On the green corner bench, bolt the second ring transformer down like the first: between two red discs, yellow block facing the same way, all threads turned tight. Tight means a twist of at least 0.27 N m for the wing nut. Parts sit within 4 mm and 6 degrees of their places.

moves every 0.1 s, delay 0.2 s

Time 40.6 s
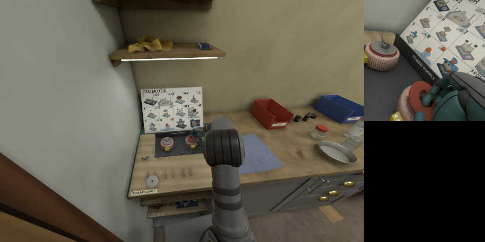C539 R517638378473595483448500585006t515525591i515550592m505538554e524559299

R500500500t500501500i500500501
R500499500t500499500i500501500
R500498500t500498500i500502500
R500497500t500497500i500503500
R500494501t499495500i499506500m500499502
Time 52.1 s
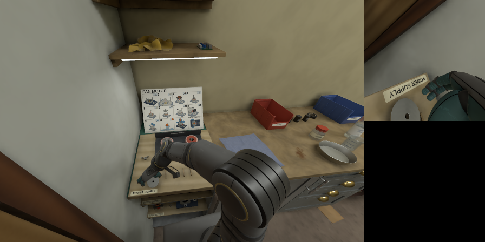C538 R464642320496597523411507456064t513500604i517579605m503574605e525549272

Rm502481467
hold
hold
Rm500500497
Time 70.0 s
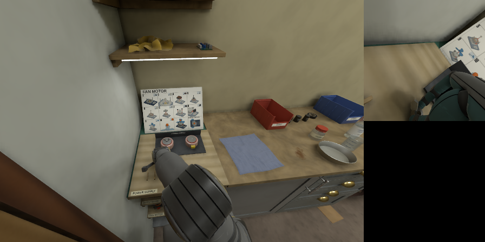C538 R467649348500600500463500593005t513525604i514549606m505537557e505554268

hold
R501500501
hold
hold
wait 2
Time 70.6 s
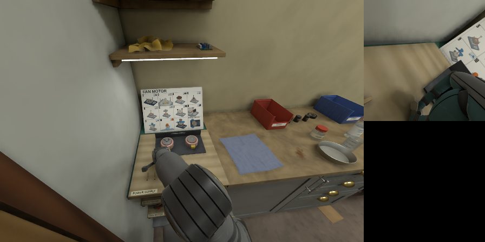C538 R467649348500600500463500593005t513525604i514549606m505537556e505554268

hold
R501501501
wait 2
Rt501509498
Rt502510497i501492497m500501499
Rt502511497i501491497m500501498
Rt502513496i501489496
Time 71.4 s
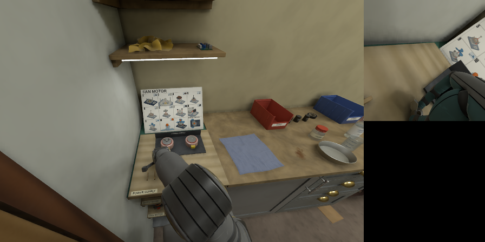C538 R467649348500600500463500593005t513525604i514549606m505537556e505554268

Rt502514496i502488496m500500498
R502500501t501514496
hold
Rt501513496
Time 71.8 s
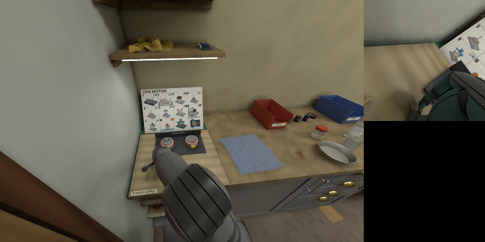C538 R467649348500600500463500593005t514526604i514549606m505538553e505554268

hold
hold
R502494502
R505488503
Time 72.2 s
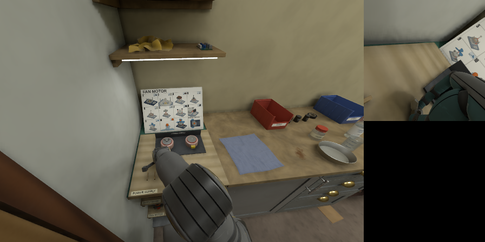C538 R467649348500600500463500593005t514526604i514549606m505538553e505554268

R510483507t501511497i501489496
R517481512t500507498i500493498
R524481519t500506498i500494498m500500501
R531481523
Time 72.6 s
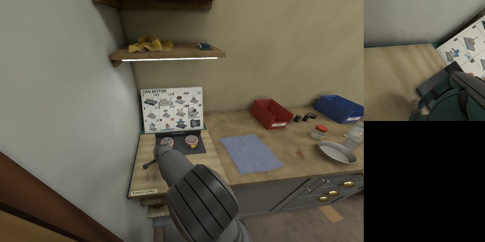C538 R470644350500600500463500593005t514526604i513549606m505538553e508553267

R537481528m500500502
R542480531
R546479534
R549478536e510501513
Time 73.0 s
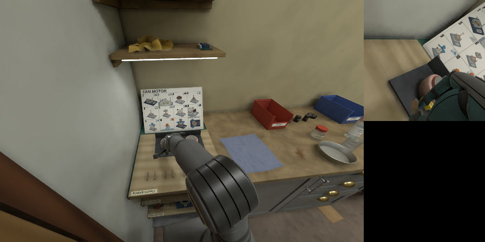C538 R482637359500600500463500593005t514526604i513550606m505538555e516551272

R549478536e503503514
R546480534i501493498
R542484532t501508498i501491497
R538489529t501509498i502490497m500500499
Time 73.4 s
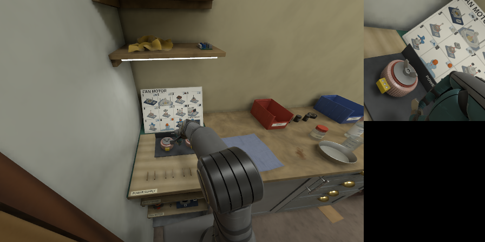C538 R498629371500600500463500593005t514526604i513550606m505538555e518551277

R533498524t501511497i502489496
R527505520t501509498i502491497m500500498
R520511514t501506498i501494498m500500499
R513513510m500500501
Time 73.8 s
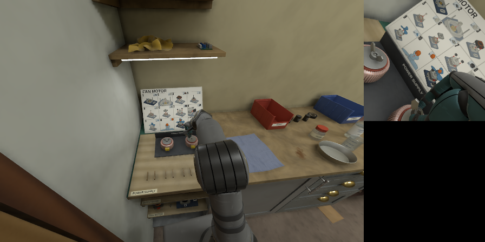C539 R511627380500600500463500593005t514526604i514549606m505538554e517553284

R507510505
hold
hold
hold
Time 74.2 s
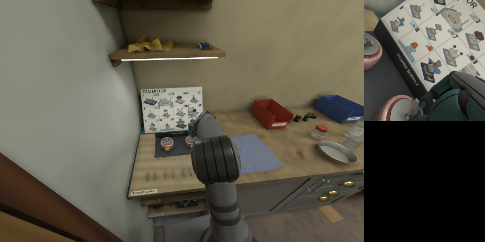C539 R514631383500600500463500593005t514526604i514550606m505538555e516555288

hold
hold
R500500500
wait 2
R500500500
R499502499
R499504499
R499505500
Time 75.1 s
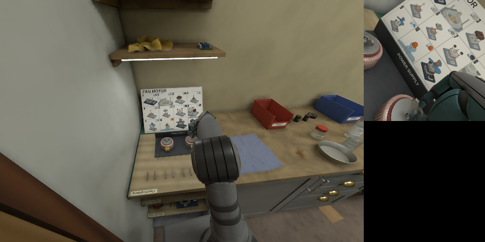C539 R514631382500600500463500593005t514526604i514550606m505538555e516555288

R500505500
R501505500
R501505500
R501506501
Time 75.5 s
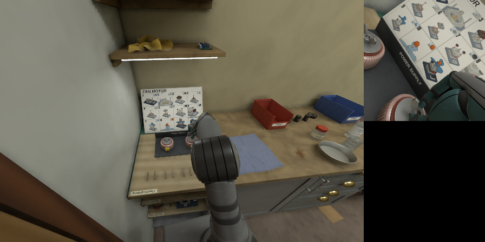C539 R513633382500600500463500593005t514526604i514550606m505538555e516555288

R501505501
hold
R500501500
Rt500508498i501493498
